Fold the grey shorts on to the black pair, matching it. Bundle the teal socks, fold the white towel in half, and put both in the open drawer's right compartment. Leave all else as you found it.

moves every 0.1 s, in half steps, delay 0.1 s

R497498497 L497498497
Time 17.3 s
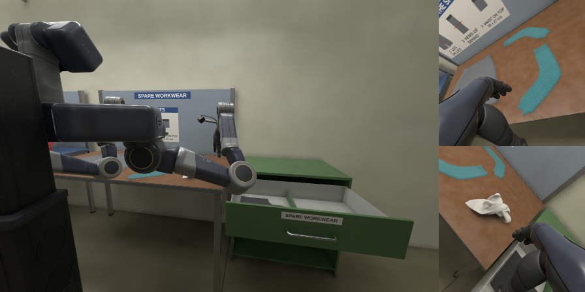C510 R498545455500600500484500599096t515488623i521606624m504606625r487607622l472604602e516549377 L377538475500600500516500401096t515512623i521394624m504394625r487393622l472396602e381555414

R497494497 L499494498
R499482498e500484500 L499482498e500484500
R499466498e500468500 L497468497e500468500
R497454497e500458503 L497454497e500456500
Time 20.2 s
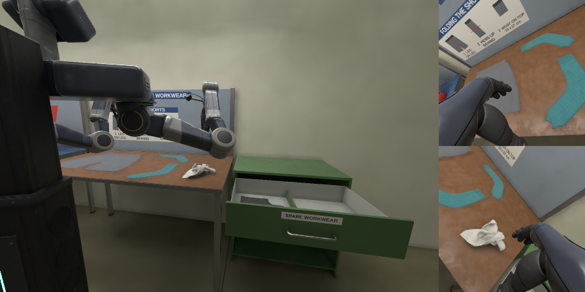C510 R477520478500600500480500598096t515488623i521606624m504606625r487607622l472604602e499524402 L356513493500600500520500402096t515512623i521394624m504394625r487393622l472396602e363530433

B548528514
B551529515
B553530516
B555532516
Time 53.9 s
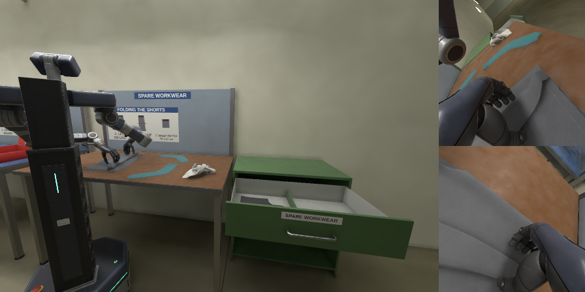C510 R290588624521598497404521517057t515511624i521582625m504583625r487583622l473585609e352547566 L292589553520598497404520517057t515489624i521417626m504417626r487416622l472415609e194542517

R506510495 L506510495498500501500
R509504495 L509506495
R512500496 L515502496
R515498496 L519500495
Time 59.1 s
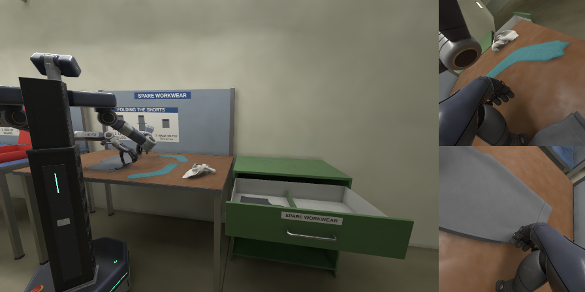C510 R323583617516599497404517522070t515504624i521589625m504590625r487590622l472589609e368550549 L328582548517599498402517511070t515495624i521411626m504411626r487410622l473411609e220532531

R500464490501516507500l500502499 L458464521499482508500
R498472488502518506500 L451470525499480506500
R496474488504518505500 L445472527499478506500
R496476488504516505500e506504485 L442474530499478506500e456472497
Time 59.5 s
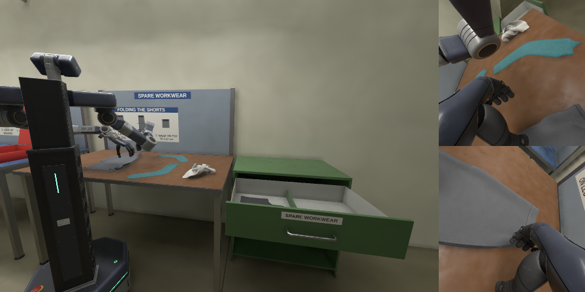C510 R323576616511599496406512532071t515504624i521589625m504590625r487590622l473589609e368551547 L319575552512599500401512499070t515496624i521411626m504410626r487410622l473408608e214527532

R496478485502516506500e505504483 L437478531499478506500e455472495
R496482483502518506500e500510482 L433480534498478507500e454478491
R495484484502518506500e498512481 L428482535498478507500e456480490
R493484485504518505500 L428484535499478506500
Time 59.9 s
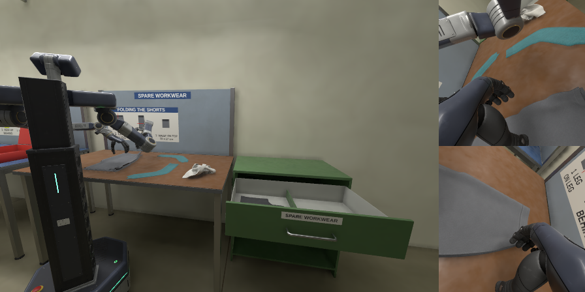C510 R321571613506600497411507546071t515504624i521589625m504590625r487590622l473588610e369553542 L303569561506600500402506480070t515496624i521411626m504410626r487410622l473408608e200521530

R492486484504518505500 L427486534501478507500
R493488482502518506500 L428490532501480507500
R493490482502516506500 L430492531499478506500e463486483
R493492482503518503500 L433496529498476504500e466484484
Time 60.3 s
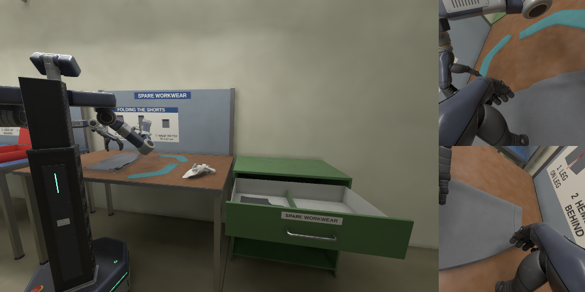C510 R320569610502600499418502558071t515504624i521589625m504590625r487590622l473588610e368557537 L287567569502600501407502464070t515496624i521411626m504410626r487410622l473408608e191518526

R492492481501518502500 L433498526500474503500
R490492482500520500500 L435498525501474502500
R489494480500520500500 L435498525501472502500
R489496480500520500500 L434498523500470500500
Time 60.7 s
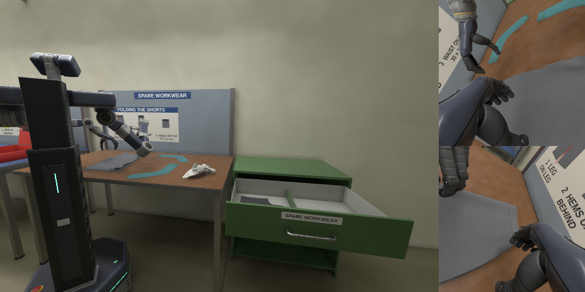C510 R318567606500600500428500569071t515504624i521589625m504590625r487590622l473588610e365560533 L272567576500600500416500446070t515496624i521411626m504410626r487410622l473408608e183517521

R488496482500520500500 L437498521500472500500e471492477
R490496485500514500500 L451500516500478500500e479490484
R494498489500510500500 L465500511500486500500
R497498493 L483500504500492500500
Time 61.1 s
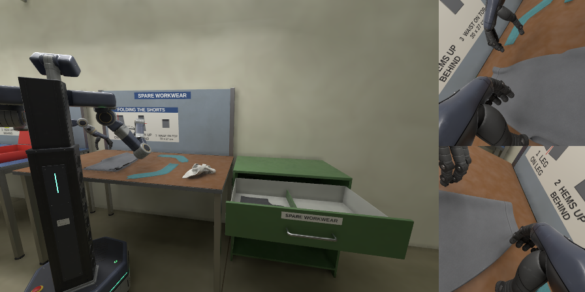C510 R316567603500600500437500578071t515504624i521589625m504590625r487590622l473588610e363562531 L260567580500600500428500431070t515496624i521411626m504410626r487410622l473408608e177515516

R499498496
L500498497
hold
hold
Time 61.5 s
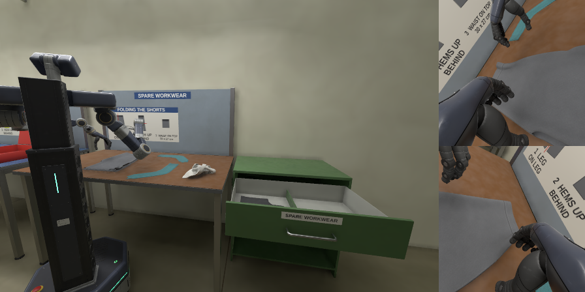C510 R316567603500600500439500579071t515504624i521589625m504590625r487590622l473588610e363563531 L259567581500600500430500429070t515496624i521411626m504410626r487410622l473408608e177515516

R497498497 B500500499
R494498499 L496500498 B500500498
R494500502500498500500 L494500499 B499501497
R493500503 L493498498500498500500 B499502496
R490498503500498500500 L492498496 B499502494
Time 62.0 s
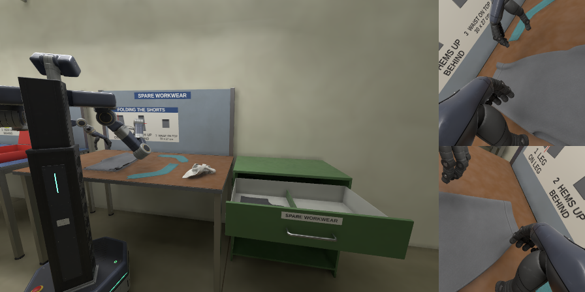C510 R316567603500600499438501579071t515504624i521589625m504590625r487590622l473588610e364562531 L259567581500600500429500429070t515496624i521411626m504410626r487410622l473408608e177515516

R487496503 L490498498501496502500 B499502493
R487498506500496500500 L489500499 B498502491
R485498507 L487500500500496500500 B498502490
R484498508503496500500 L486498499500496500500 B498502489
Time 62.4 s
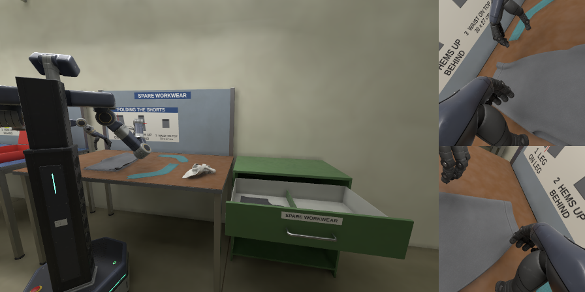C510 R316567603500600499439501579071t515504624i521589625m504590625r487590622l473588610e365561531 L259567581499600500429500429070t515496624i521411626m504410626r487410622l473408608e177515517

R479498509503494500500e504490517 L484498500500494500500 B498503488
R478500510500494500500 L483498501500494500500 B498504487
R476498512500494500500 L480498501500494500500 B498504486
R476498512500494500500 L479498499500494500500 B497504485
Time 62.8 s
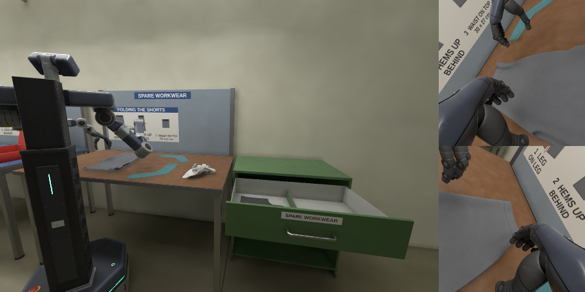C510 R316567603500600500438500579071t515504624i521589625m504590625r487590622l473588610e367560531 L259567581499600500430500429070t515496624i521411626m504410626r487410622l473408608e176515518

R474498513500494500500 L479500499500494500500 B497504484
R473498514500494500500 L479500499500494500500 B497505483
R470498514500492500500 L477498501500492500500 B497505482
R467498517501492502500 L476498502502492499500 B497505481
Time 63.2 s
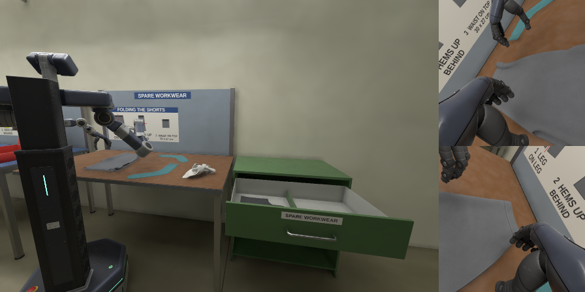C510 R316567603500600499439501579071t515504624i521589625m504590625r487590622l473588610e368558530 L259567581499600500430499429070t515496624i521411626m504410626r487410622l473408608e175515519

R467498517503492500500 L473498501502492499500e484492487 B496505480
R468498518502492499500 L473500501500492500500e486490489 B496505479
R465498518500492500500 L473498501500492500500e488498489 B496505479
R464498519500492500500 L473498501500492500500 B496506478
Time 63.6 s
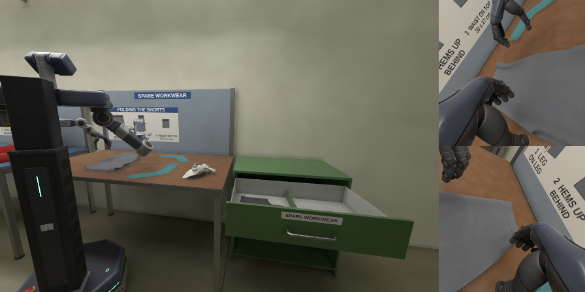C510 R315567603501600500438501579071t515504624i521589625m504590625r487590622l473588610e369556529 L259567581500600500430500429070t515496624i521411626m504410626r487410622l473408608e174514520

R464500519500492500500 L471500503500492500500 B496506478
R462498520501490502500 L468500502500490500500 B496506477
R462498520501490502500 L468498502500490500500 B496506477
R462498520500490500500 L470498501500490500500 B496507476
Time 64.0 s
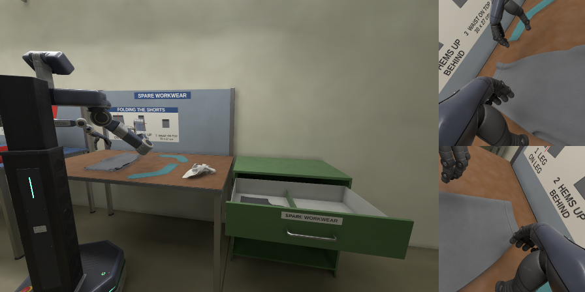C510 R315567603500600499438501579071t515504624i521589625m504590625r487590622l473588610e370553528 L259567581500600500430500429070t515496624i521411626m504410626r487410622l473408608e173515522

R462498520502490499500 L470498501500490500500 B496506476
R460498520502492499500 L467500501500490500500 B496506476
R460498520500492500500e489484534 L468500502501492502500 B496506476
R461498522501490502500e489482534 L468498502501492502500 B496507476
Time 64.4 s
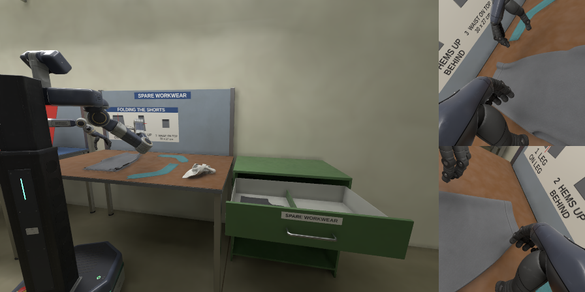C510 R315567603501600500438501579071t515504624i521589625m504590625r487590622l473588610e370550526 L259567581500600500430500429070t515496624i521411626m504410626r487410622l473408608e171515524

R461498522501490502500 L468498502500490500500 B496507476
R461498522500490500500 L468498502500490500500e484494487 B496506476
R460498520500490500500 L468500502500490500500e484494487 B495506475
R462498520502490499500 L471498503500490500500e484496487 B495506476
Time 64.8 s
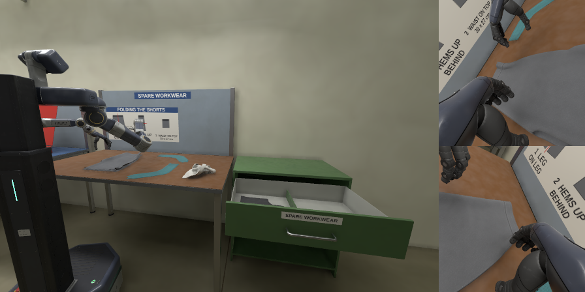C510 R315567603500600499438501579071t515504624i521589625m504590625r487590622l473588610e369546523 L258567581500600500430500429070t515496624i521411626m504410626r487410622l473408608e170514527

R464498519503492500500 L470498501500490500500 B496506476
R462498520501492502500 L468498502500490500500 B496506477
R464500522500490500500 L470500504500492500500 B496507477
R464498519500490500500 L471500503500492500500 B496506478
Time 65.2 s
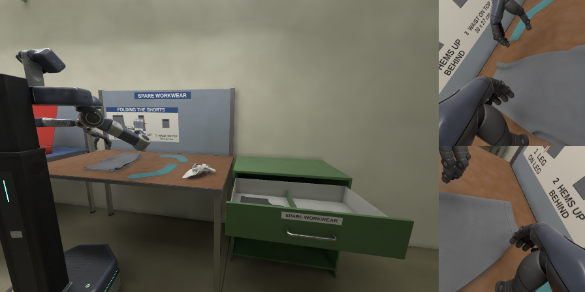C510 R316567603500600500438500579071t515504624i521589625m504590625r487590622l473588610e368543521 L259567581500600500430500429070t515496624i521411626m504410626r487410622l473408608e169514529

R465498518500492500500 L472498500500492500500 B497506479
R467498519500492500500 L474498500500492500500 B496505479
R468498518500492500500 L474500503500492500500 B496505479
R469498515503492500500 L476500502500492500500 B497505480
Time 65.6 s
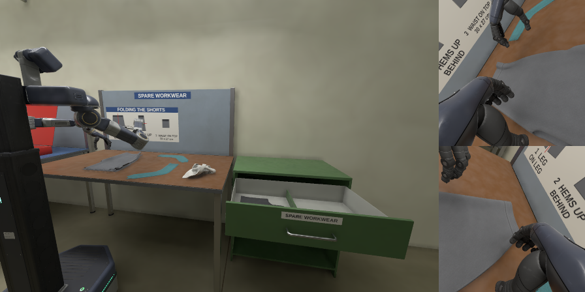C510 R315567603500600499438501579071t515504624i521589625m504590625r487590622l473588610e365541519 L259567581500600500429500429070t515496624i521411626m504410626r487410622l473408608e168515531

R470498514503494500500 L477498501500492500500e487494490 B497505482
R470500517500494500500 L476500502500492500500 B497505482
R473498514500494500500 L478498502500494500500 B497505483
R474498513500494500500 L480498501500494500500 B497504484
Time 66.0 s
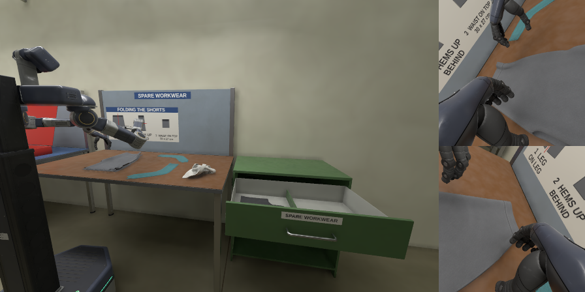C510 R315567603500600499439501579071t515504624i521589625m504590625r487590622l473588610e363539517 L259567581500600500430500429070t515496624i521411626m504410626r487410622l473408608e167514533

R477498513500494500500 L480498501501494502500 B497504485
R479498512500494500500e488486517 L483500501501494502500 B497504486
R479500509501494502500 L484500500500494500500 B498503487
R482500510502496499500 L484500500 B498503489
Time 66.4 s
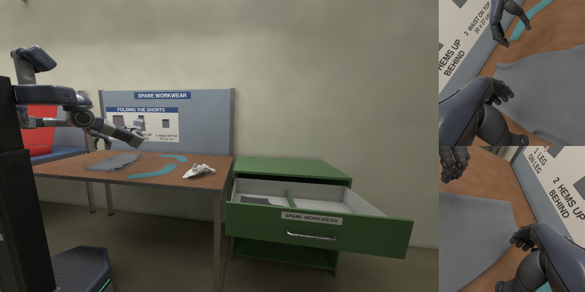C510 R315567603500600499439501579071t515504624i521589625m504590625r487590622l473588610e362537516 L259567581499600500429500429070t515496624i521411626m504410626r487410622l473408608e167514534

R484498508500496500500 L487498500500496500500 B498503490
R485498507500496500500 L490498500500496500500 B498502491
R488498504 L489498499 B499502492
R491498505501498502500 L492498499500498500500 B499502493
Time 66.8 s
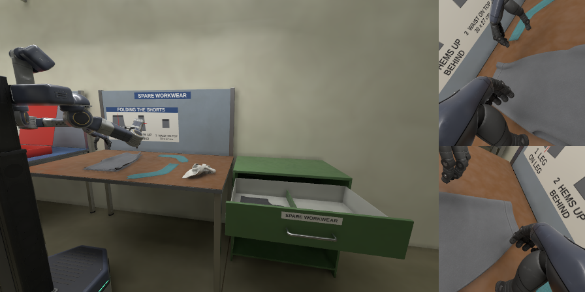C510 R315567603501600499439501579071t515504624i521589625m504590625r487590622l473588610e360536514 L259567581500600500429500429070t515496624i521411626m504410626r487410622l473408608e166514535

R493498503 L494500499 B499501494
R493500501500498500500 L496500498500498500500 B499501496
R496500498 L497498497 B500501497
R497498500
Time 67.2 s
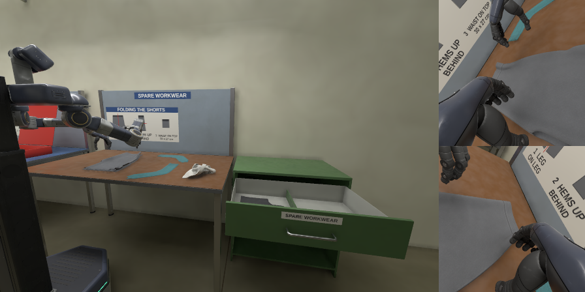C510 R316567603500600500439500579071t515504624i521589625m504590625r487590622l473588610e359536514 L259567581500600500429500429070t515496624i521411626m504410626r487410622l473408608e166515535

hold
L500500500
hold
hold
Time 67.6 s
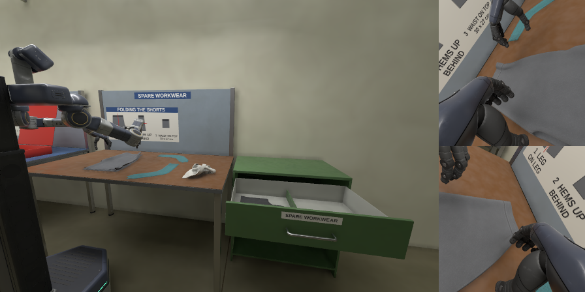C510 R316567603500600500439500579071t515504624i521589625m504590625r487590622l473588610e359535514 L259567581500600500429500429070t515496624i521411626m504410626r487410622l473408608e166515535

R495500481500506500500 L500500500500496500500
R491502464500514500500 L501502502500490500500
R490506449500522500500 L504508502500484500500
R490510441500526500500 L505514503500482500500
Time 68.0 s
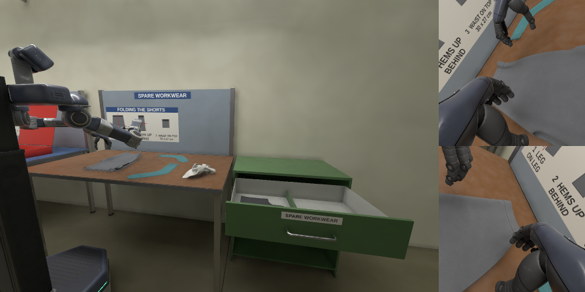C510 R314567598500600500445500584071t515504624i521590625m504590625r487590622l473588610e362540509 L259567582500600500433500426070t515496624i521411626m504410626r487410622l473408608e167515536

R489518442500528500500 L504520505500480500500
R488524448500528500500 L502526506502480499500
R491528454500528500500 L502532506502480499500
R492532458500528500500e496530470 L503536503500480500500
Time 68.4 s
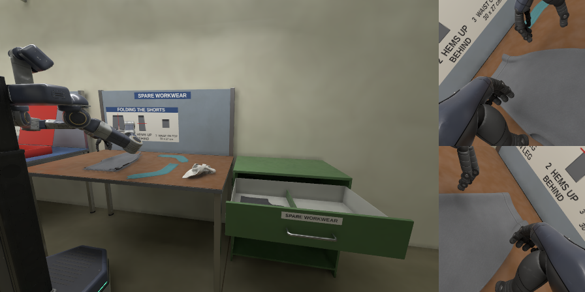C510 R312571587500600500462500592071t515504624i521590625m504590625r487590622l473588610e363546502 L260572583500600500443500418070t515496624i521411626m504410626r487410622l473408608e169518537

R492536465500528500500e494528474 L501538502501480502500
R494538471500526500500 L501540502501480502500e517524505
R495550475500520500500 L501546502500484500500e517526502
R498558481500514500500 L500552503500488500500e514530499
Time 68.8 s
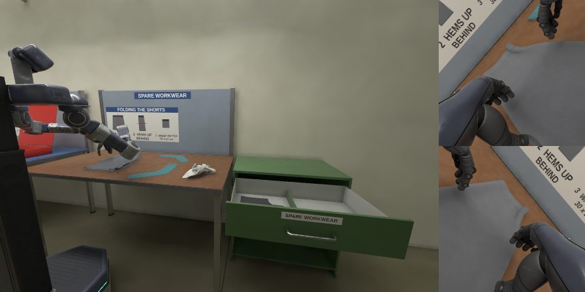C510 R311579580500600501482499598071t515504624i521590625m504590625r487590622l473588610e361554495 L260580584500600500457500410070t515496624i521411626m504410626r487410622l473408608e173524538

R499552486500510500500 L500548500500490500500e513530497
R498538491500506500500 L500534500500494500500e510522497
R499520496 L502516499e504510499
Le504502502
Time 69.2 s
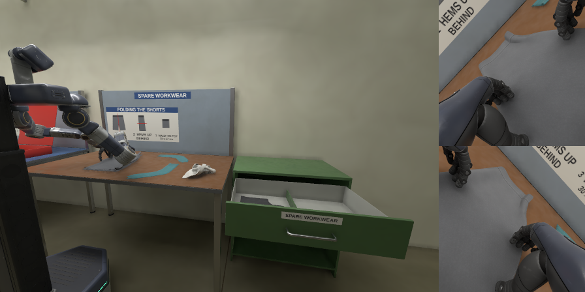C510 R310590577500600501490499600071t515504624i521590625m504590625r487590622l473588610e358560489 L260590585500600499464499407070t515496624i521411626m504410626r487410622l473408608e175530537

R502500499 L499500498
hold
L499500498500498500500
R499502498499502498500 L500502497
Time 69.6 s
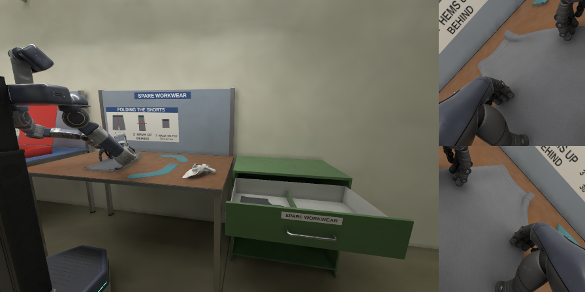C510 R310591577500600501490499600071t515504624i521590625m504590625r487590622l473588610e358560489 L260591585500600500464500407070t515496624i521411626m504410626r487410622l473408608e175530537

R499506498 L500506497
R500508497 L499508498
R500508497 L499508498
R502508499 L499508498503500500500
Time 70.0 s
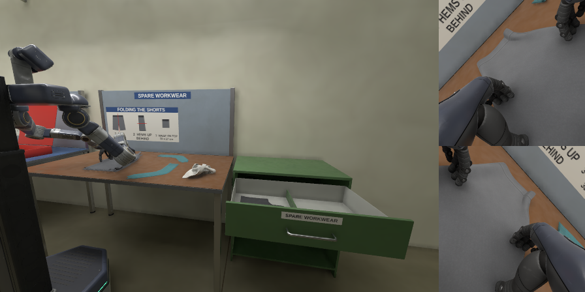C510 R310593577501600500491500600071t515504624i521590625m504590625r487590622l473588610e357561489 L260593585500600500464500407070t515496624i521411626m504410626r487410622l473408608e175532537

R500508500 L499506498
R499504498 L499504498
R499500498498500501500
hold
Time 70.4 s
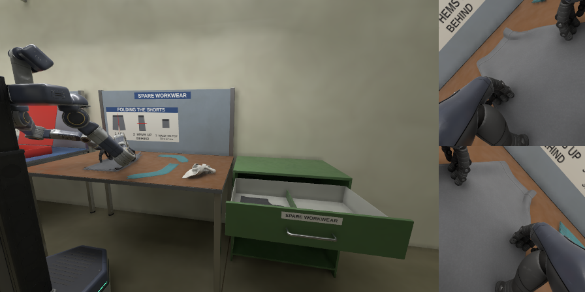C510 R310594577500600500491500600071t515504624i521590625m504590625r487590622l473588610e357561488 L260594585500600501464501407070t515496624i521411626m504411626r487410622l473408608e175532536

hold
Lr501500500
hold
Lm500499499r500501500
R500502497
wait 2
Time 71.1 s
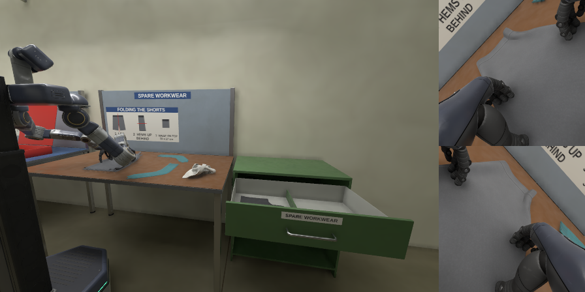C510 R310594577500600499491501600071t515504624i521590625m504590625r487590622l473588610e357561488 L260594585500600501464501407071t515496624i521411626m504410625r488410622l473408608e175532536

Rm500500501
R500502500 L500502497
R500504500 L500504497m500500501
R499506498t501501500 L499504498i500499499
L499506498
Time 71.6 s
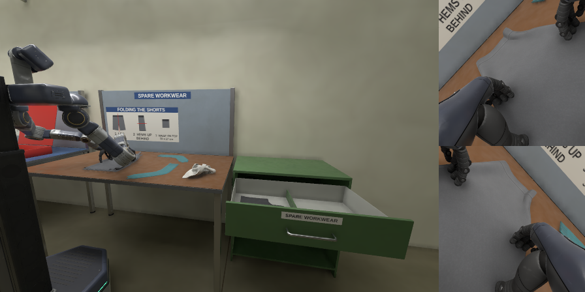C510 R310594577500600500491500600071t515503624i521589625m504589625r487590622l473588610e357561488 L260594585500600501464501407071t515496624i521410625m504410625r488410622l473408608e175533536

Lt499500500
R500506497m501500500 L499506498
L499508498
Rt501501501
R499508498
Rm500500501 Lt499501500i500500501
R499506498
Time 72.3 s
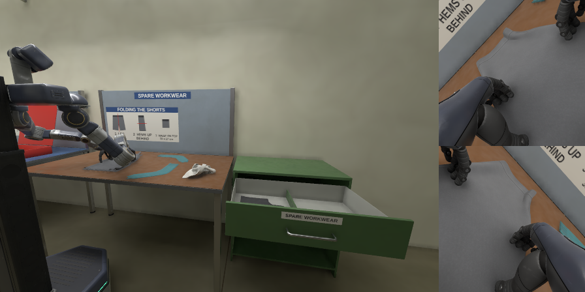C510 R310594577500600500491500600071t515504625i521590625m504589625r487590622l473588610e357561488 L260594585500600501464501407071t515496624i521410625m504410625r488410622l473408608e175533536

Ri500500501
hold
Rt500499500i500499500r500498500l499502500 Lr499500500
Rt500505500i500496500m500498500r500494500l499498500
Rt500512500i500493500m500496500
Rt501522499i500488500m500494500 Lt500496500i500503499m500504500r500505500l500504501
